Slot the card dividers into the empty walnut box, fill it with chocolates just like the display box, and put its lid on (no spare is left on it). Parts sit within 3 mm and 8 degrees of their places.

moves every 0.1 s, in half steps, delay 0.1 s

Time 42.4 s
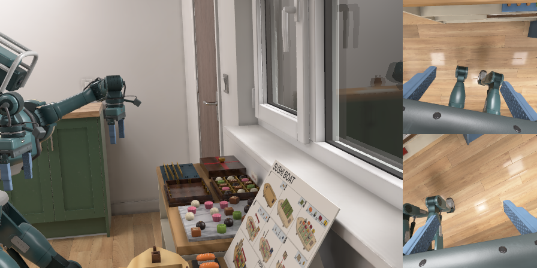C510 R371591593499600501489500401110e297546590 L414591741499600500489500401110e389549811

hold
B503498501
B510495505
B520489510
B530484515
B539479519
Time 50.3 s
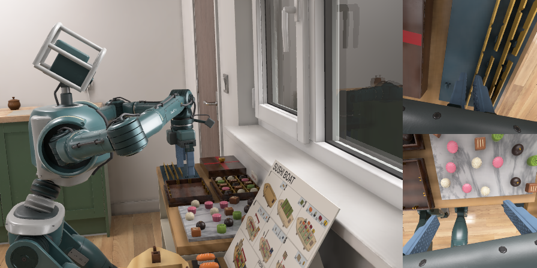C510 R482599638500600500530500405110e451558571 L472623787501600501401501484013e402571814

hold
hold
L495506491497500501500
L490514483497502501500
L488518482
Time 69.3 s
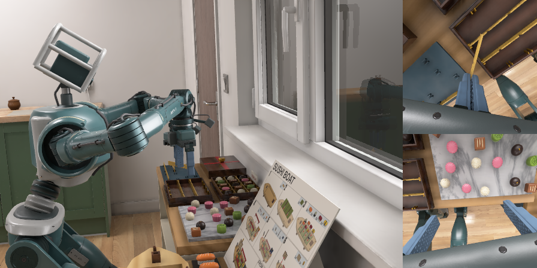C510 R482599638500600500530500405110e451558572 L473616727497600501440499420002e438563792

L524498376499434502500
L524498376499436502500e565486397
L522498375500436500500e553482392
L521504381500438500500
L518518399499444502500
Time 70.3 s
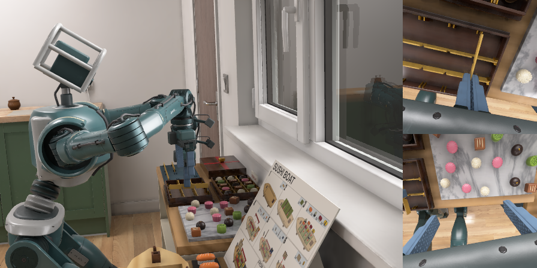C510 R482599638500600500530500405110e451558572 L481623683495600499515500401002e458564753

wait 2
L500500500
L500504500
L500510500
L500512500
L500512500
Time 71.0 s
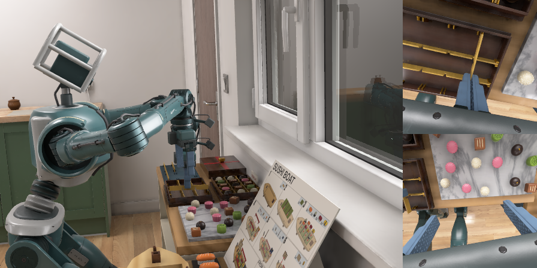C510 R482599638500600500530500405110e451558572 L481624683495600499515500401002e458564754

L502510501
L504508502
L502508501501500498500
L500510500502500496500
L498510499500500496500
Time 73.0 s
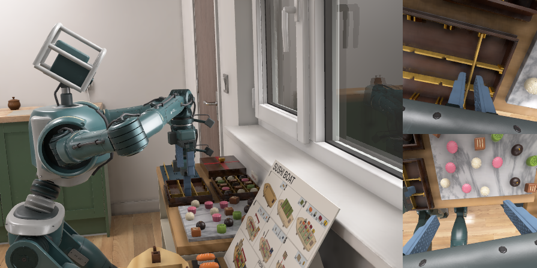C510 R482599638500600500530500405110e451558571 L481630683499600500515500401016e458566754

L494440519500508500500
L488436540500520500500
L479458565500540500500
L474482584500554500500
L472494594500558500500e462502590
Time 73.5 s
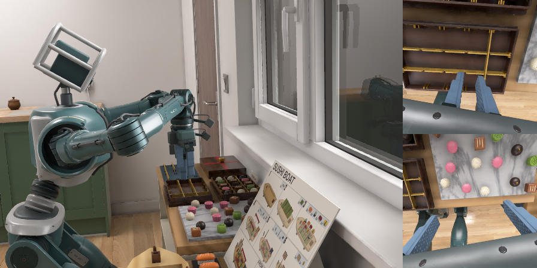C510 R482599638500600500530500405110e451558571 L478617694500600500493500400022e455560763

L469498600500560500500e453502591
L468500597502560501500e448506589
L467500599502562501500e440508588
L467500599502562501500
L467500599502560501500
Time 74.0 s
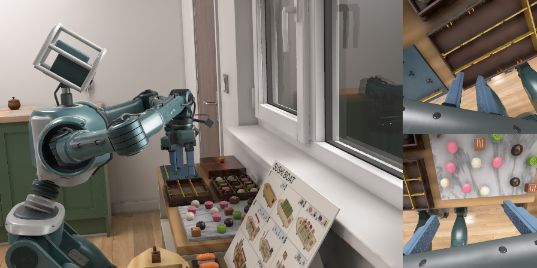C510 R482599638500600500530500405110e451558571 L469617723500600500435500424022e438562792

L470500598501560503500
L469498600500560500500
L469498600500560500500
L470504594502558501500
L475520581502550501500
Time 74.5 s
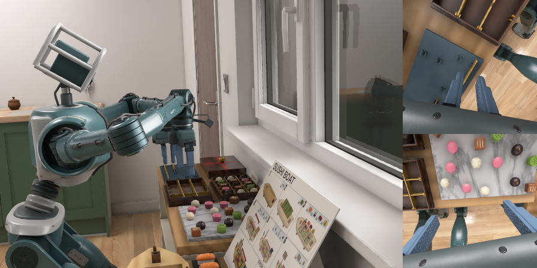C510 R482599638500600500530500405110e451558571 L461617750500600499405500469022e415567810

L481534561502536501500
L490538535502518501500
L496530514
hold
L500504500500500500500
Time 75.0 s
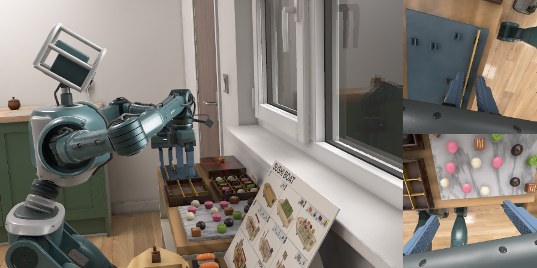C510 R482599638500600500530500405110e451558571 L458624759499600500401499485022e407571813

hold
hold
L502510496500500500492
L502520494
L502524494500500500492e508502497
L502524494e504502500
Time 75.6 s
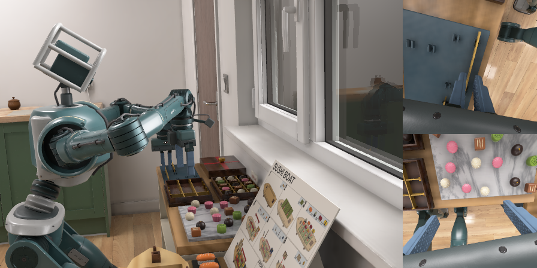C510 R482599638500600500530500405110e451558571 L458627758499600500401499485012e407572813

L502524496e505502498
L500520500
L502510501
L500504500500500500495
hold
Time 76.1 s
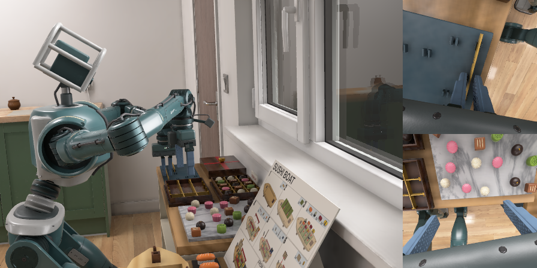C510 R482599638500600500530500405110e451558571 L459632757499600500401499485008e408572813

L500500500500500500497
hold
L500496500
L500484500
L500468500500496500500
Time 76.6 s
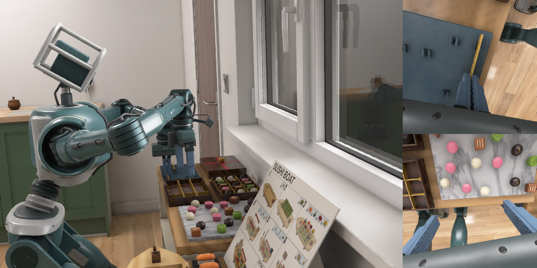C510 R482599638500600500530500405110e451558571 L459630757499600500401499485002e408572813

L502450496500480500500
L505440487502462501500
L513444464501446503500
L522458438501438503500
L529478415501438503500e583472457
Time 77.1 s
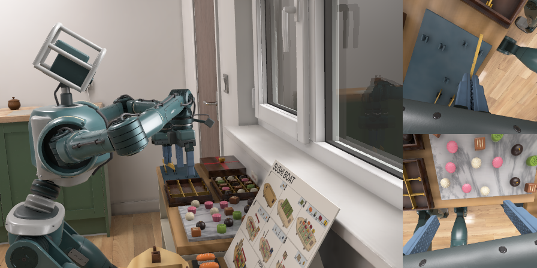C510 R482599638500600500530500405110e451558572 L460618752499600500411499455002e412568811

L533492401499436502500
L535498395500434500500
L536498394500434500500
L536498394501434503500e580482416
L536498394501436503500e571480413
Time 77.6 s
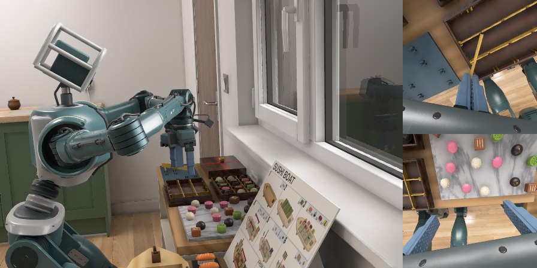C510 R482599638500600500530500405110e451558572 L469616725497600501452499412002e436563794

L535498395500436500500e561484411
L535502395500436500500
L529514408500442500500
L524526428500452500500
L515534459500472500500
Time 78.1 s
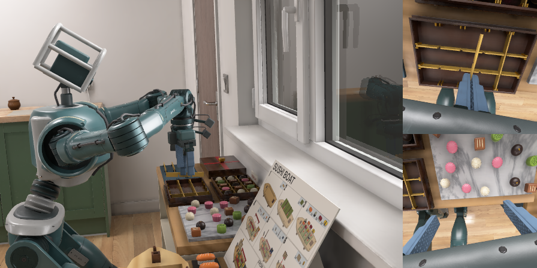C510 R482599638500600500530500405110e451558572 L478618696495600500511500401002e454560766

L505536483
L502524496
hold
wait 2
L499502502
L501506503
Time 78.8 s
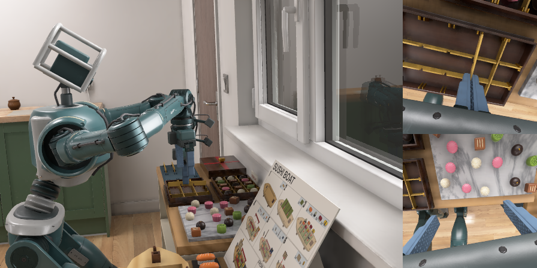C510 R482599638500600500530500405110e451558571 L479623694495600500515500401002e455563764

L502510501
L502512501
L500510500
L502510501
L502510501
